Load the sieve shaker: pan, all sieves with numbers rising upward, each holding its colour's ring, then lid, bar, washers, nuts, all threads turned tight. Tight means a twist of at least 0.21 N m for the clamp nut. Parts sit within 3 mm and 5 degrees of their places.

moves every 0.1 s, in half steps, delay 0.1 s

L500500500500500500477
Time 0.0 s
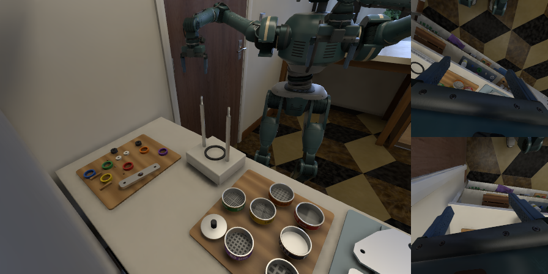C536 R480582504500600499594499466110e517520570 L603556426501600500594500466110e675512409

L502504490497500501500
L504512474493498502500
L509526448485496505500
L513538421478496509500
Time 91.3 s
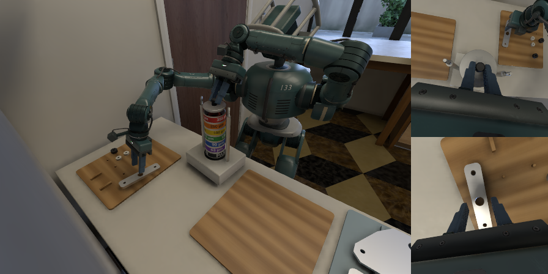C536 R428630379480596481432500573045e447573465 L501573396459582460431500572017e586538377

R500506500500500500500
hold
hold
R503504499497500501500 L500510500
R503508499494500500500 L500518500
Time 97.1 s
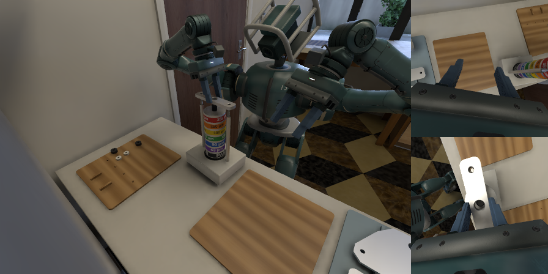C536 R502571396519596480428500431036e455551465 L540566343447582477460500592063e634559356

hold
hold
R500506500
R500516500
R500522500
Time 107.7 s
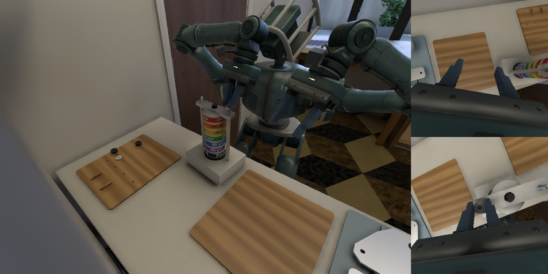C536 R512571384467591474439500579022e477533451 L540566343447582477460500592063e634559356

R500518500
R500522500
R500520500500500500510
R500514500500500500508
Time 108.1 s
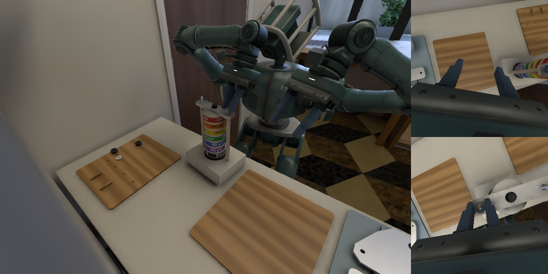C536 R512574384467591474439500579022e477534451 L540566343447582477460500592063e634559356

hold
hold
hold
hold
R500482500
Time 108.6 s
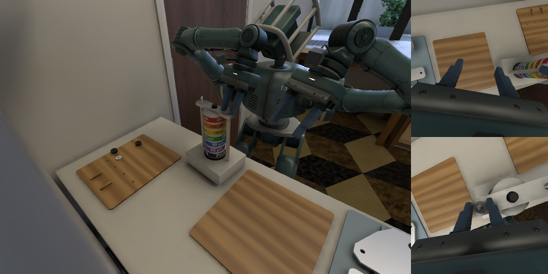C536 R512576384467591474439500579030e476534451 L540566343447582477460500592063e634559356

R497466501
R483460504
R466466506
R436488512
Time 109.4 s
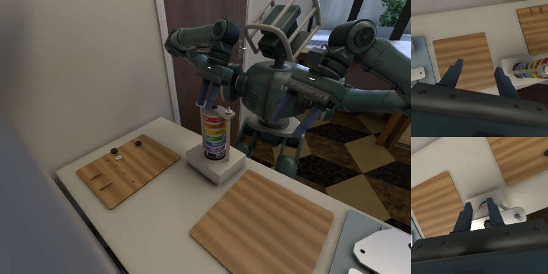C536 R491573388467591474440500580030e467537460 L540566343447582477460500592063e634559356

R406556518499504502500
R406554518
R405554520502502501500
R405554520502502501500
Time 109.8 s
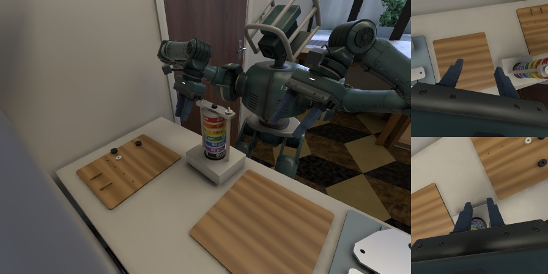C536 R470585391466591475441501581030e456548470 L540566343447582477460499592063e634559356

R406554518500504500500e472542545
R406554518e477540543
R406554518e481542540
R406554518499502502500e482542536
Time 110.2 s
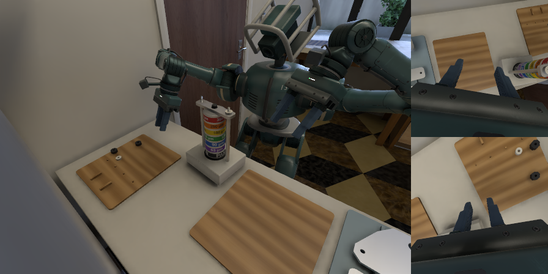C536 R449596395466591476443500582030e449558480 L540566343447582477460499592063e634559356

R406554518e486538531
R405554520500504500500
R403554519
R404554517
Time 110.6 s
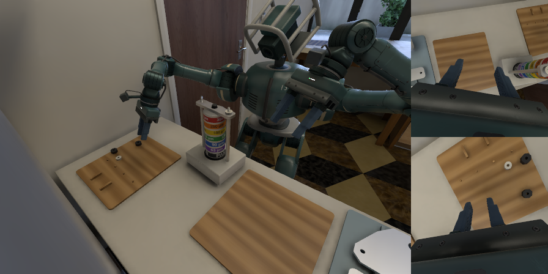C536 R429608399466591476444500583030e446566487 L540566343447582477460499592063e634559356

R406554518499502502500
R406554518
R407554518499504502500
R415556517
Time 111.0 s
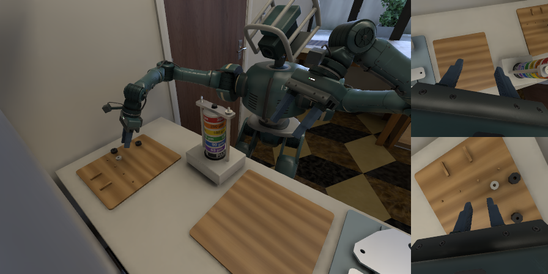C536 R408620403465591477445500584030e444573489 L540566343447582477460500592063e634559356

R426558515500502500500e497514490
R454552508
R482540502
R498522499
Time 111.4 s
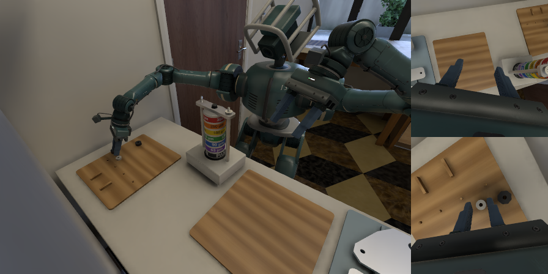C536 R395632405465591477446500584030e443577488 L540566343447582477460500592063e634559356

R501506498499502502500
hold
hold
hold
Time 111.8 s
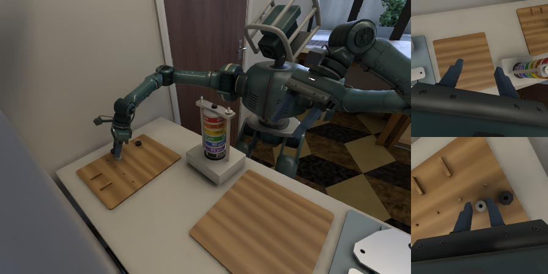C536 R395634405464590477447500585030e443577487 L540566343447582477460500592063e634559356

R500500500
R500506500
R500516500
R500524500
R501526498
R501520498
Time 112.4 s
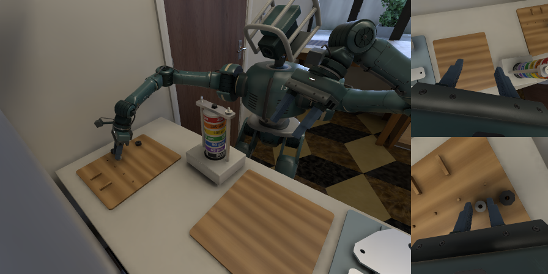C536 R395637405464591477447500585030e443578487 L540566343447582477460500592063e634559356

hold
hold
R500500500500500500487
hold
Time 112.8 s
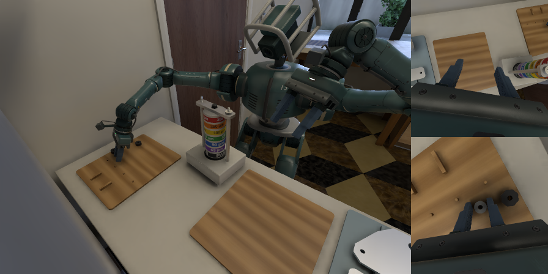C536 R395639405464591477447500585030e443579487 L540566343447582477460500592063e634559356

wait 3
R500500500500500500494
hold
hold
R500482500
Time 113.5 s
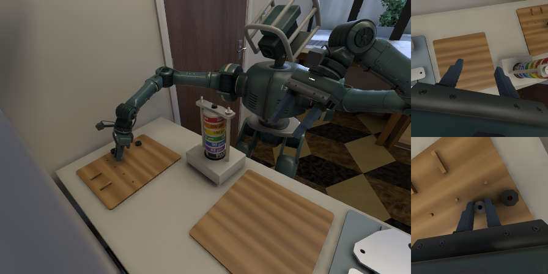C536 R395639405464591477447500585022e443579487 L540566343447582477460500592063e634559356

R500460500
R500430500
R502406501
R511394498e506466500
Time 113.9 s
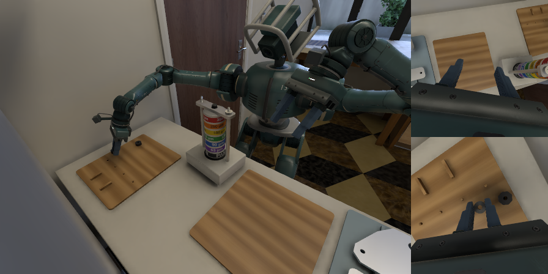C536 R395628405464590477447500585022e443577487 L540566343447582477460500592063e634559356

R526396495e508460497
R550406493
R571418493
R582428493
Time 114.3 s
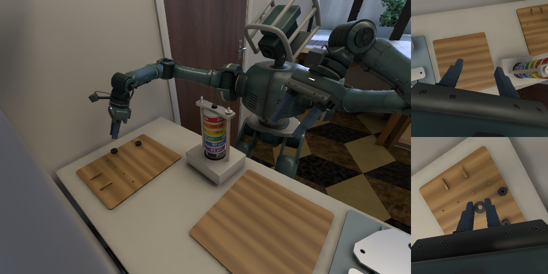C536 R403607404464590477447500585022e445570488 L540566343447582477460500592063e634559356

R587432490
R590434489
R592436490
R592436490e514460486
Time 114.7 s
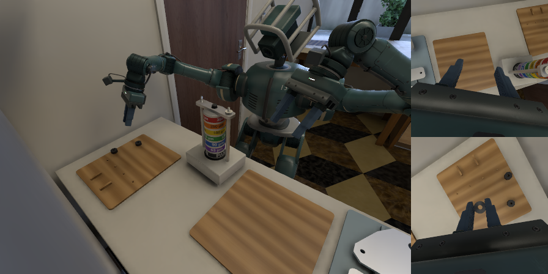C536 R422592402463590477447500585022e447564488 L540566343447582477460500592063e634559356

R590434489e517456483
R590434489e519456477
R589436491e522456476
R592438494e524456475
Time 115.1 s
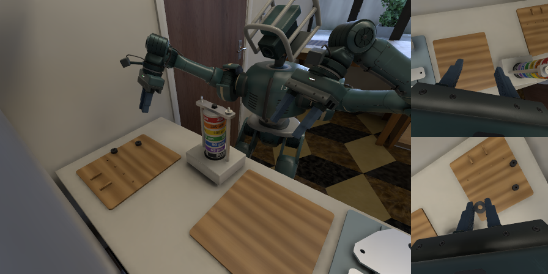C536 R441578400463590478447500585022e450555484 L540566343447582477460500592063e634559356

R595444497e526456476
R600454501e527460480
R605464510e527462485
R606480519e524468492
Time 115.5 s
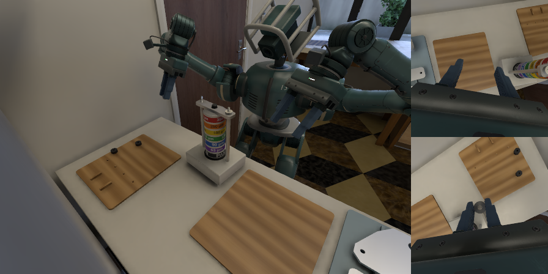C536 R463566401463590478447500585022e456546479 L540566343447582477460500592063e634559356

R606494525499498497500e523470496
R604506531
R597514532501500498500
R573514528
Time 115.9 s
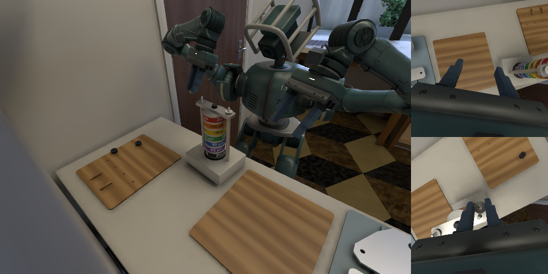C536 R485566407464590477447500585022e461539478 L540566343447582477460500592063e633559356

R547510518
R522506508
hold
hold
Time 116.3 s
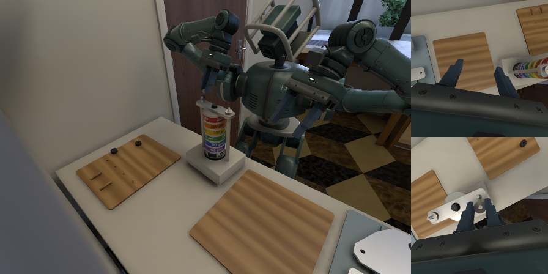C536 R494567410464590477447500585022e464536476 L540566343447582477460500592063e634559356

hold
R492502493
R483504487
R480504486
R481504488
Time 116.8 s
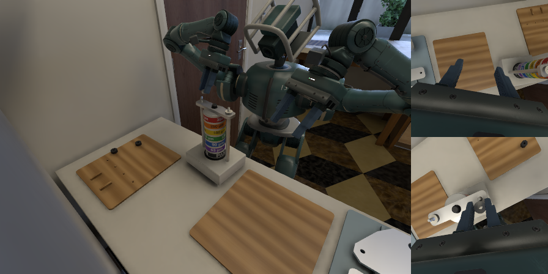C536 R492568409464591478447500585022e463537476 L540566343447582477460500592063e634559356

R488508493
R495510496
R500512500
R502512501
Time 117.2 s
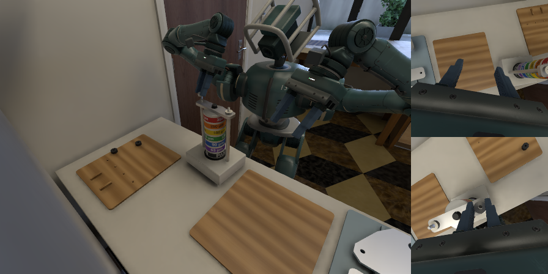C536 R490569407464591477447500585022e462538476 L540566343447582477460500592063e634559356

hold
R500502500
hold
hold
R500510500
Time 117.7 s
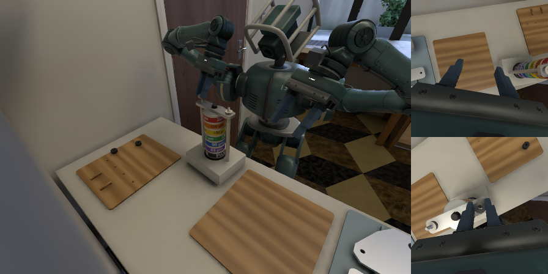C536 R490571407464591477447500585022e461538476 L540566343447582477460500592063e634559356

R500518500
R500522500
R500520500500500500510
R500512500500500500507
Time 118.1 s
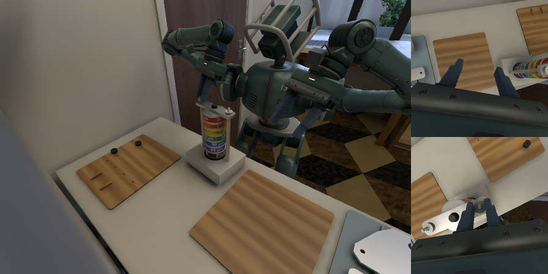C536 R490574407464591477447500585022e461539475 L540566343447582477460500592063e634559356

hold
R500502500
hold
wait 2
R500484500
